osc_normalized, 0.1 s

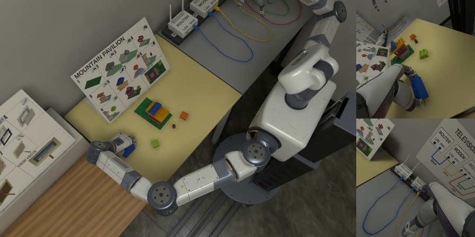R 402 -400 255, 0 0 -100, 100 0 0, 96, tips 15 -12 123, 21 106 124, 4 106 125, -13 107 122, -28 104 102. L 535 409 18, 0 0 -100, 13 99 0, 58, tips 15 -10 124, 24 -82 125, 6 -83 125, -10 -40 60, -21 -40 55. Base. Camera 148 585 1252, 21 -32 -92, -83 -56 0

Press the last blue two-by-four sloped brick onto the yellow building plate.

[0.000, 0.000, 0.000, 0.000, 0.000, 0.000, -1.00, 0.000, 0.000, 0.000, 0.000, 0.000, 0.000, 0.000, 0.000, 0.000, 0.000, 0.000, 0.000, 0.000, 0.000, 0.000, -0.002, -0.009, 0.042, 0.000, 0.000, 0.000, 0.10, 0.000, 0.000, 0.000, 0.000, 0.000, 0.000, 0.000, 0.000, 0.000, 0.000, 0.000, 0.000, 0.000, 0.000, 0.000, 0.000, 0.000, 0.000]
